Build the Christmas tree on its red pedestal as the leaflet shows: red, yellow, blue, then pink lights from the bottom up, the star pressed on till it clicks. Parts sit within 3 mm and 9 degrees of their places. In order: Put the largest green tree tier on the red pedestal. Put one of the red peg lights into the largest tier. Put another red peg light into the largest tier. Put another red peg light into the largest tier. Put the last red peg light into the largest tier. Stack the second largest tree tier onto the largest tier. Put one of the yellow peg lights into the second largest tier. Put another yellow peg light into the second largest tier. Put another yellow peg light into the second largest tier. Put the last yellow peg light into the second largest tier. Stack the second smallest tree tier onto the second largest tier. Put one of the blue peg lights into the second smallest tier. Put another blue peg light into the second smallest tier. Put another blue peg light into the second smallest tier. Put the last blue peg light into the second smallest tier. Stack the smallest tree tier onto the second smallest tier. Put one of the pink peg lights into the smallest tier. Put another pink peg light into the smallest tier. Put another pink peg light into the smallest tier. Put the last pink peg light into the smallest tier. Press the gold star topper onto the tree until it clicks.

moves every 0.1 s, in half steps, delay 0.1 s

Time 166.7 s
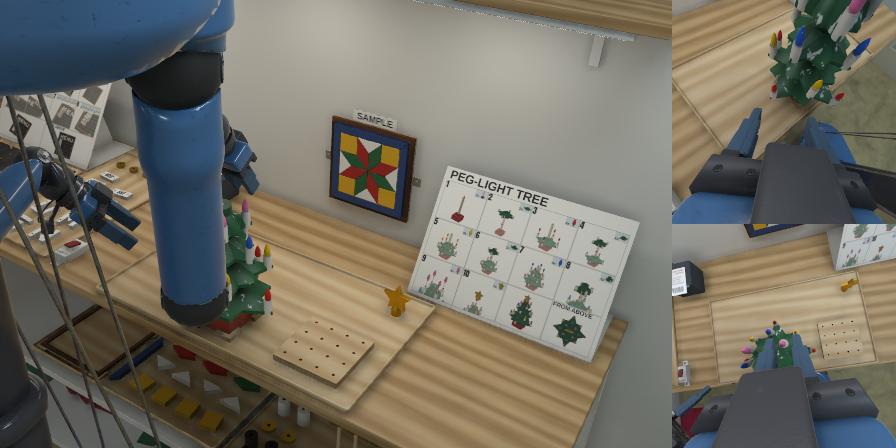C532 R467670557529583547585500447025e453663461 L403702561571569511515500401062e351662475

R599524510
R597528509501502498540
R598534508502500499540
R596540507502500499540
R592546506502500499540
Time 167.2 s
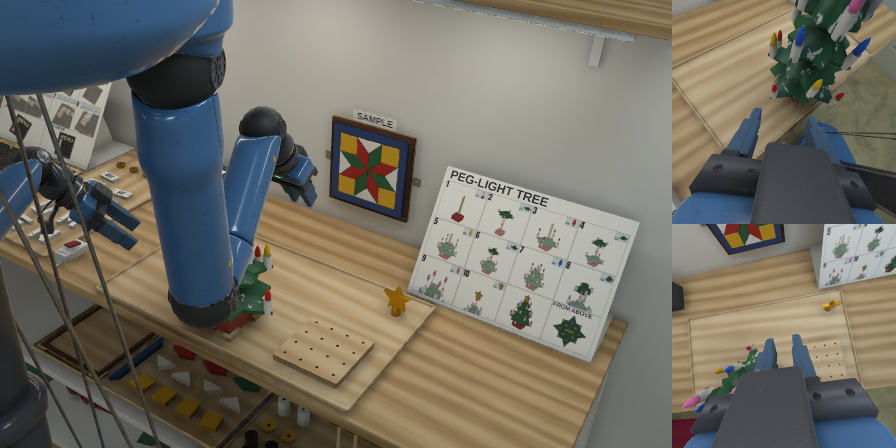C532 R494678559530583548585500447025e456663461 L403702561571569511515500401062e351662475

R590550507502500499540
R588554507501502498540
R583558507501500498533
R581564507
R577568508502500499500
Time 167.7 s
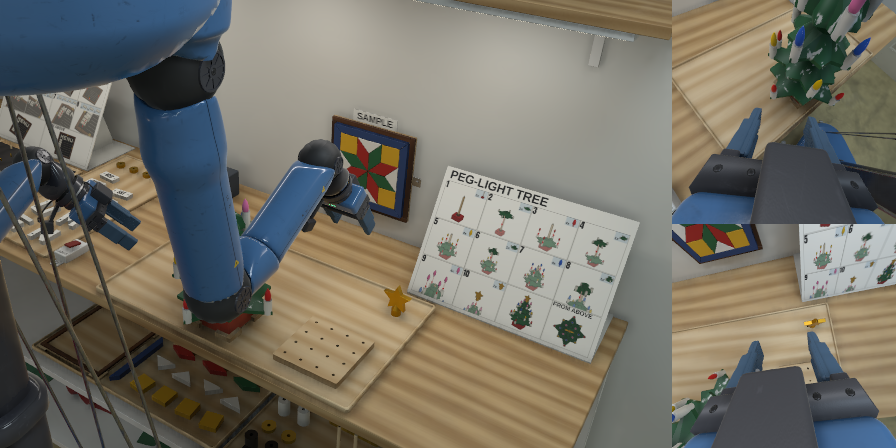C532 R519694561530582548585500447076e461662465 L403702561571569511515500401062e351662475

R573572507
R569576507501502498500
R564580508501502498500
R554580507
R543576508501500498500
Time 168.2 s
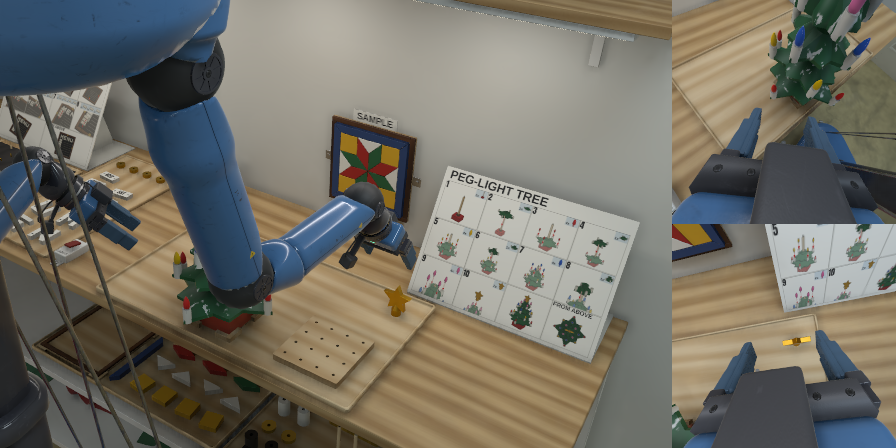C532 R537715563531581549584500446086e470659472 L403702561571569511515500401062e351662475

R527560508
R510538503
R498520499
hold
hold
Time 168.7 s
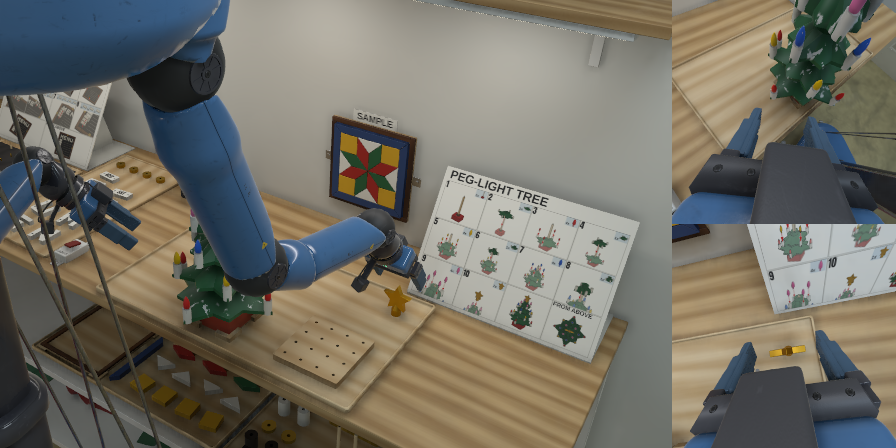C532 R541725564532581549584500446086e473658475 L403702561571569511515500401062e351662475

hold
hold
R501514498
R499530496502500501500
R499542498
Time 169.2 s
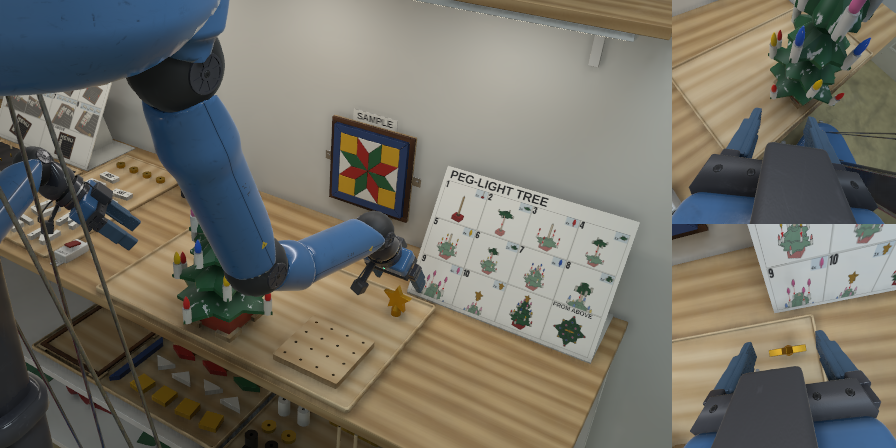C532 R541728564532581550584500446086e473658475 L403702561571569511515500401062e351662475

R499548498
R500540500
R500524500
R500510500
hold
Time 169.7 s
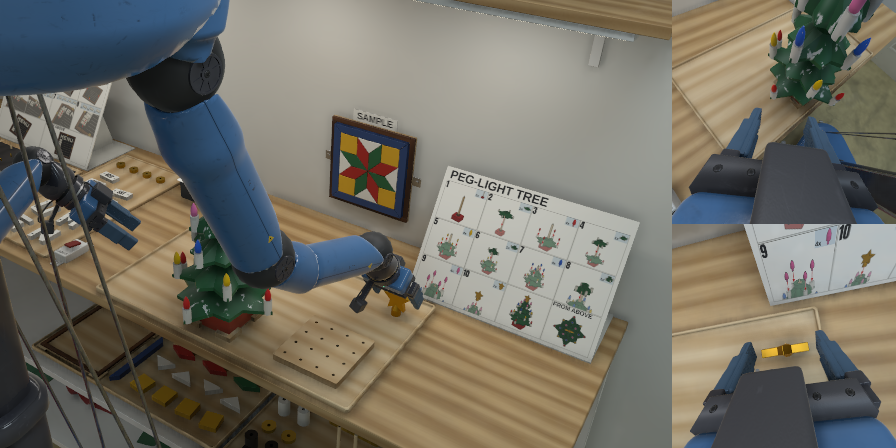C532 R541737564532581550584500446086e476656478 L403702561571570511515500401062e351662475

hold
R499500498500500500460
R498500499500500500460
R500500500500500500460
hold
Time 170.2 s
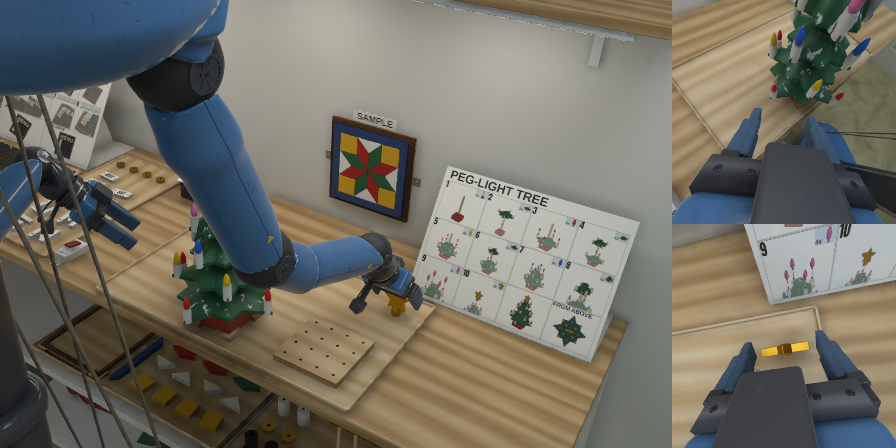C532 R541737563532581550584500446082e476656478 L403702561571569511515500401062e351662475

R500500500500500500460
R500500500500500500460
R500498500500500500490
R500498500500500500490
R500498500500500500490
R500486500
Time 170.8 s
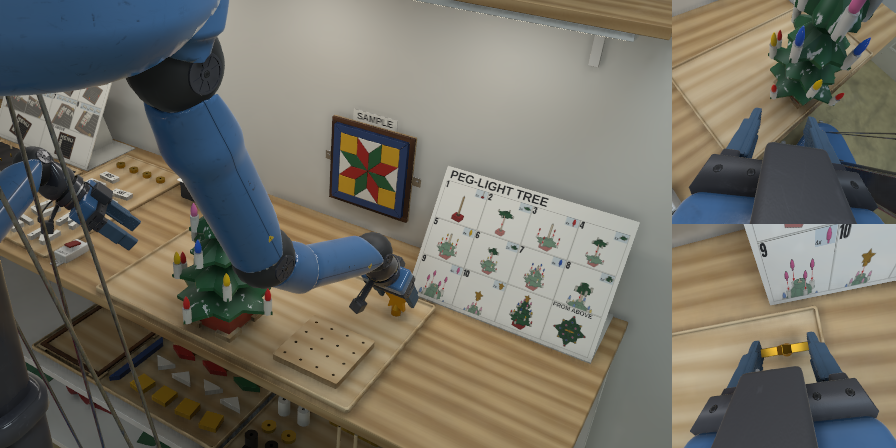C532 R541737563532581550584500446063e476656478 L403702561571569511515500401062e351662475

R498470499
R494446498
R488424499
R475412501
R458408502
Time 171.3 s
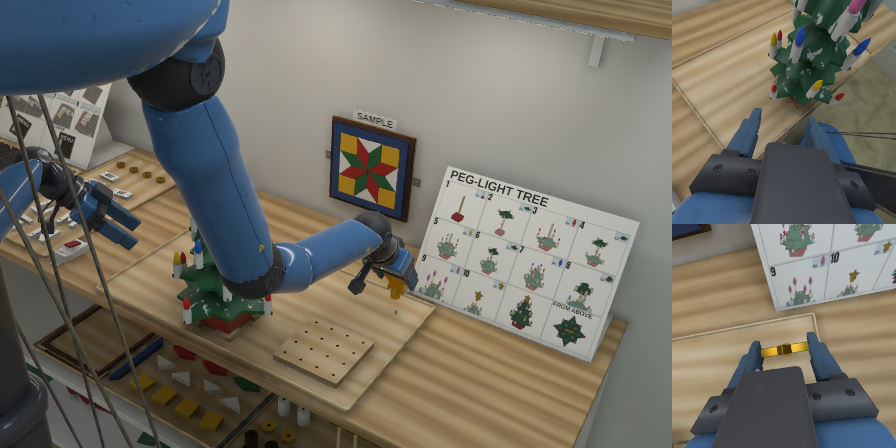C532 R538720563532581550584500446063e470659472 L403702561571569511515500401062e351662475

R445410503
R437414501
R430420498
R425424499
R421428498
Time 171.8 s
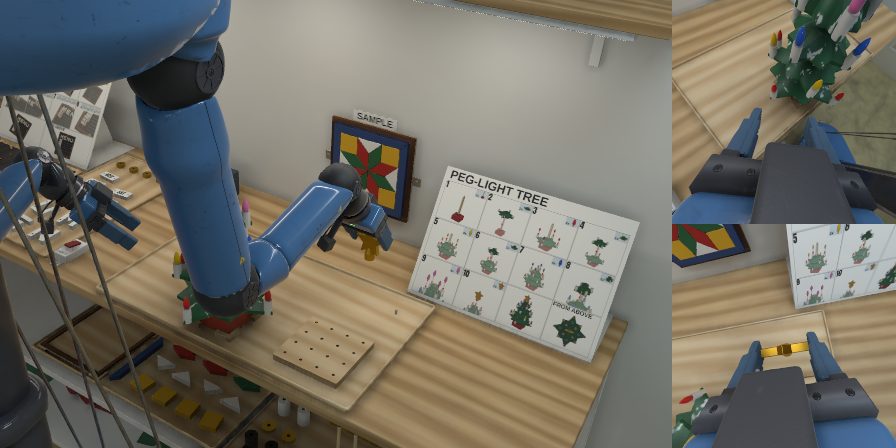C532 R520697563532581550584500446063e461662465 L403702561571569511515500401062e351662475

R420430497
R418434497
R414436496
R412440493
R410442493
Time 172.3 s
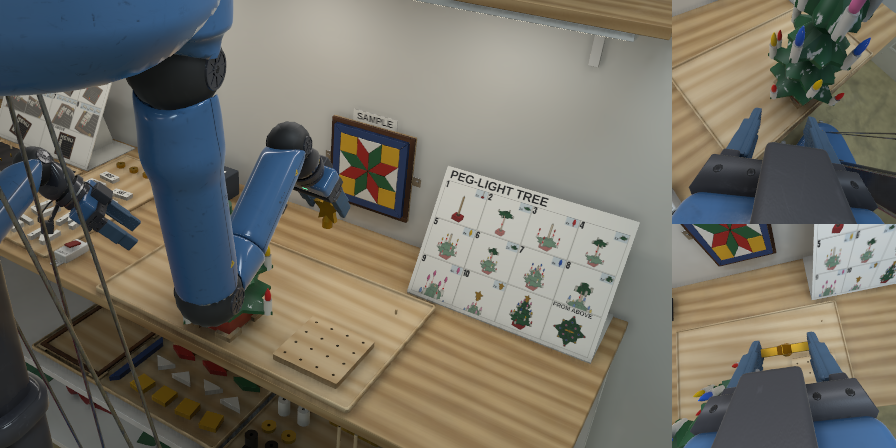C532 R497678561532580550584500446063e457663462 L403702561571569511515500401062e351662475

R409444492
R407448492
R405452491
R403454491
R401460490
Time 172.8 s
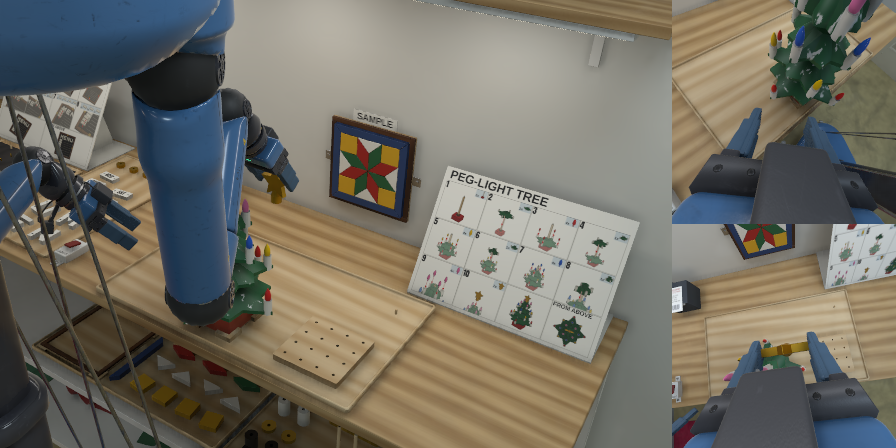C532 R471664558532580550584500446063e453662463 L403702561571570511515500401062e351662475

R399470489
R411488491
R429502494
R457512498
R481514501
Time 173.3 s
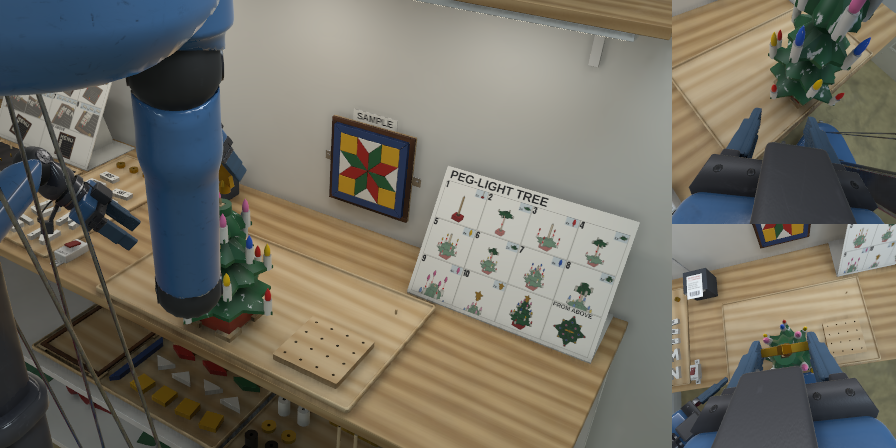C532 R450661556532580550584500446063e449662466 L403702561571569511515500401062e351662475

R494510500
hold
hold
R500498500
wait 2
R501502498
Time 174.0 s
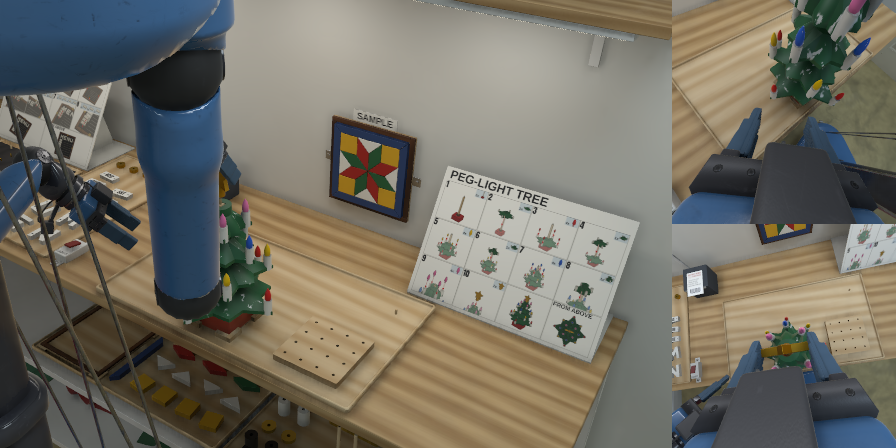C532 R449663556532581550584500446063e449662465 L403702561571569511515500401062e351662475

R502506499
R502508499
R500510500
R498512499
R498512499
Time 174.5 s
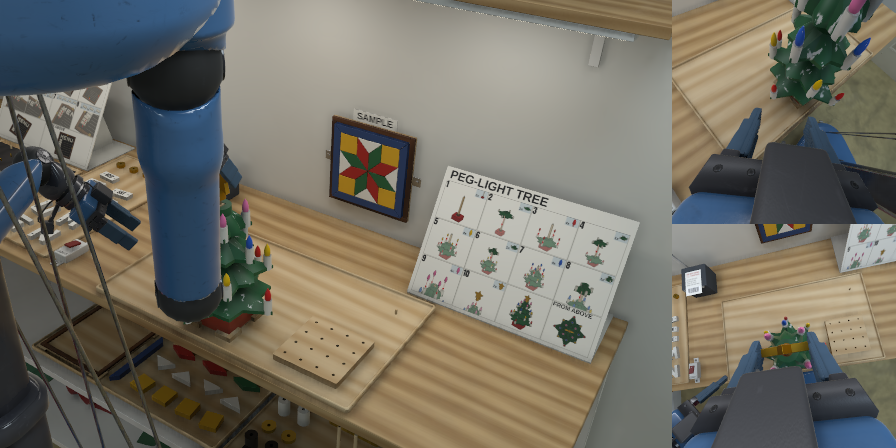C532 R449665556532581550584500446063e450662463 L403702561571569511515500401062e351662475

R500510500
R500510500
hold
hold
hold
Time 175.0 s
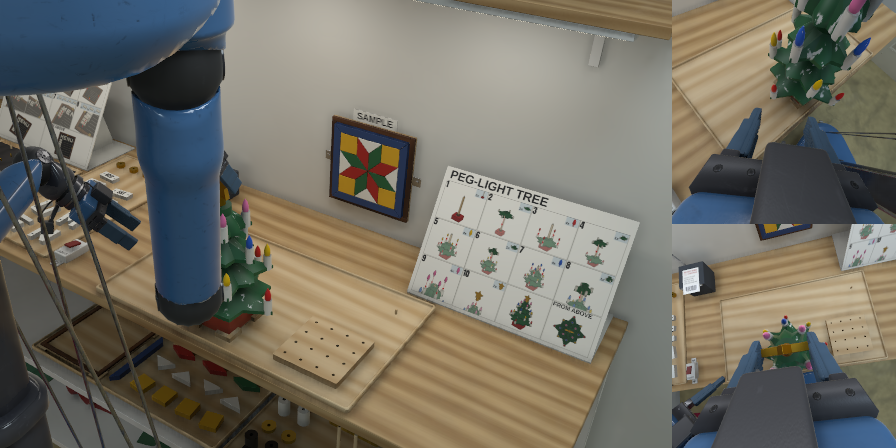C532 R449667556532581550584500446063e450662462 L403702561571569511515500401062e351662475

R500506500
R500510500
R501514498
R500518500
R502520501
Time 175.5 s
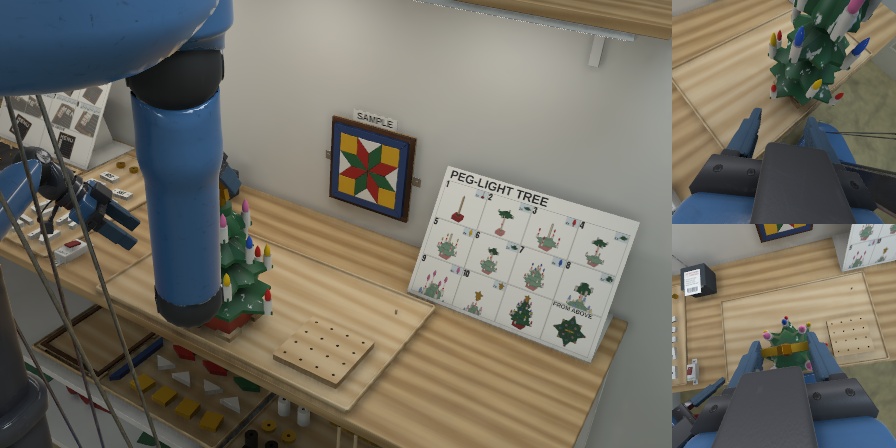C532 R449668556532580551584500446063e450662461 L403702560571569511515500401062e351662475

R502520501
hold
hold
R501514498
R501506498
R501502498
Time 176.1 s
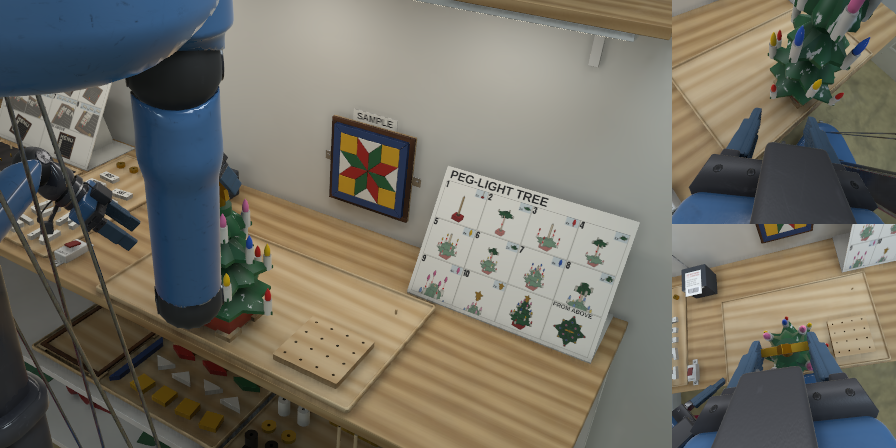C532 R449668556532580551584501446063e450663461 L403702560571569511515500401062e351662475

R501498498
R501496498
R501494498
hold
hold
R501496498
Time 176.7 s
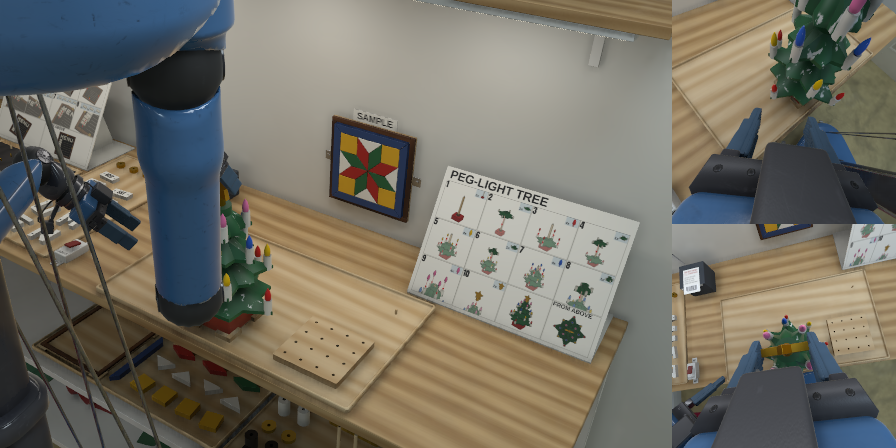C532 R449668556531581550584501446063e450663462 L403702561571569511515500401062e351662475

R501498498501500498523
hold
hold
hold
hold
hold
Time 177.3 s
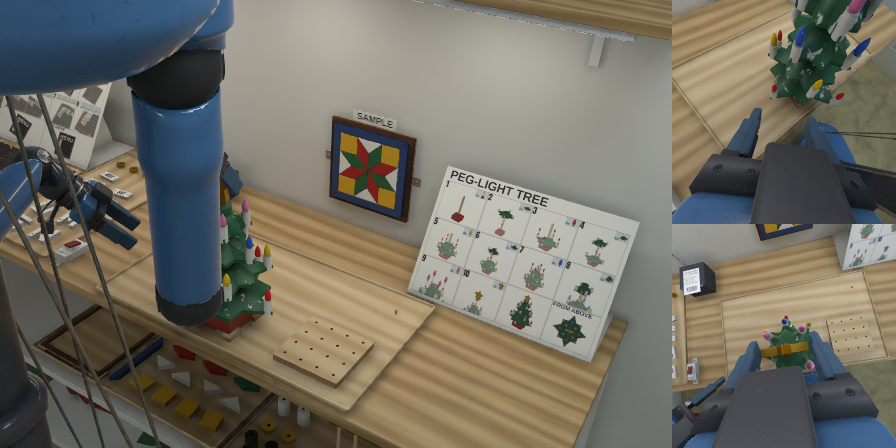C532 R449667556532580550584500446084e450662462 L403702561571569511515500401062e351662475

hold
R494492492
R489482482
R483472472
R483468472
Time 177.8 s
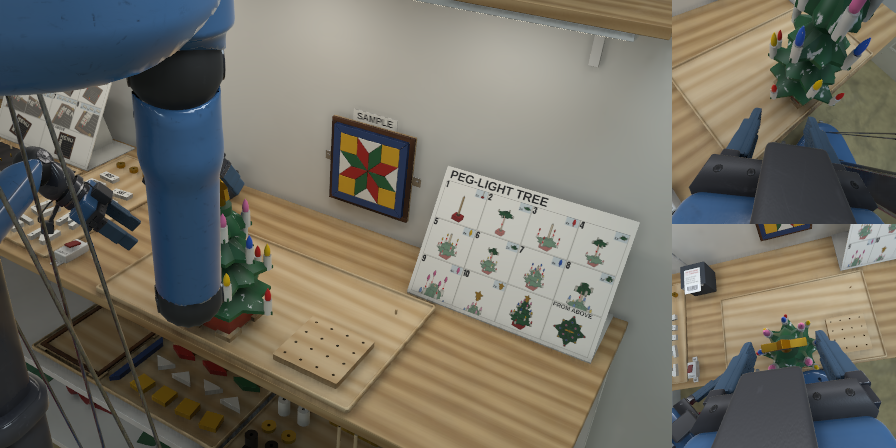C532 R448665553532580550584500446086e450663461 L403702561571569511515500401062e351662475

R504472495
R531478523
R558482544498502501500
R577486550500504500500
R589490538500506500500
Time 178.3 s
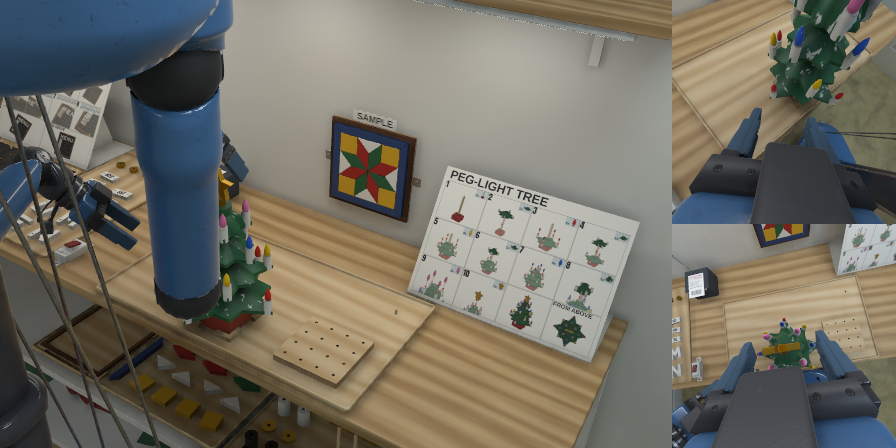C532 R455658557532581549584500445086e450661469 L403702560571569511515500401062e351662475

R596496522500506500500
R598502499500508500500
R596508478501510498500
R585512466501512498500
R568516466500512500500
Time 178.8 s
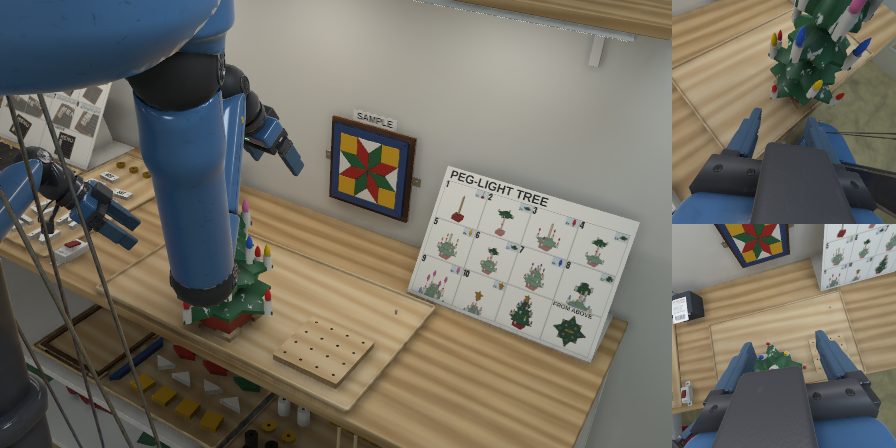C532 R481659559536581547579500439086e455661469 L403702561571569511515500401062e351662475

R548516477500510500500
R532512489501508498500
R516506494
hold
hold
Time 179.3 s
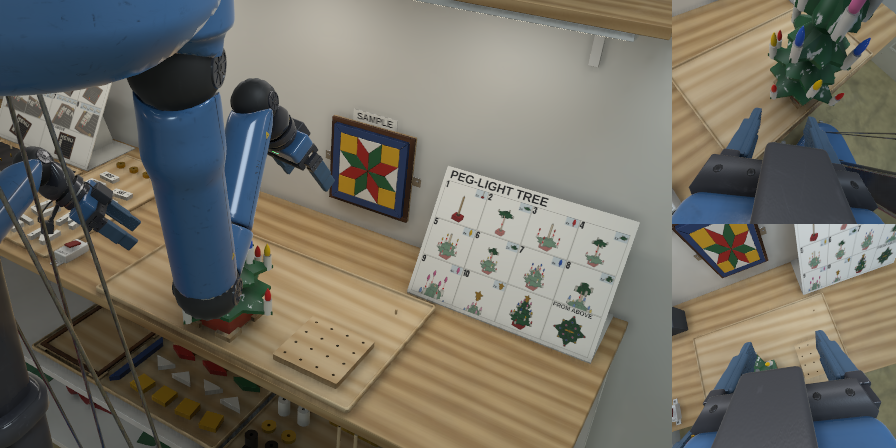C532 R491662554539581544575500434086e456662465 L403702561571569511515500401062e351662475

hold
hold
hold
R500500500
hold
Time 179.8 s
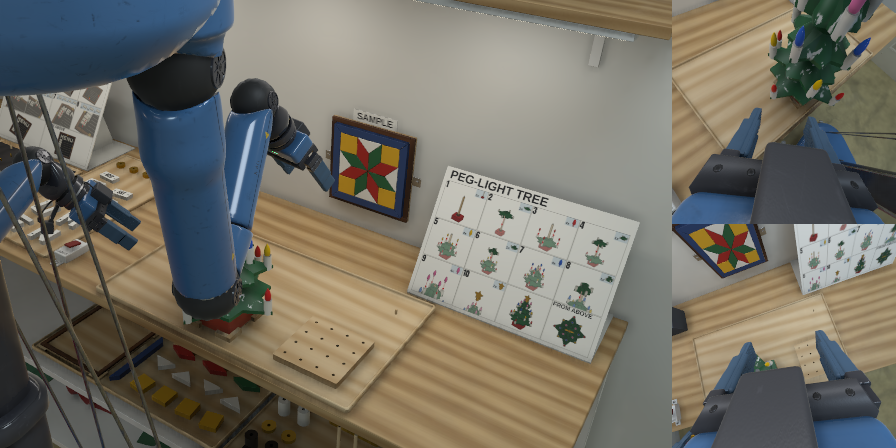C532 R491661554539581544575500434086e456662465 L403702561571569511515500401062e351662475

hold
hold
hold
hold
hold
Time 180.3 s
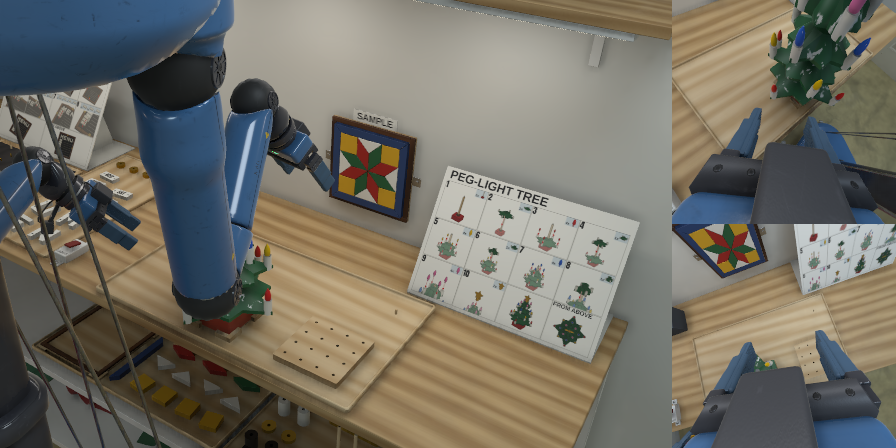C532 R491662554539581544575500434086e456662465 L403702561571569511515500401062e351662475

done
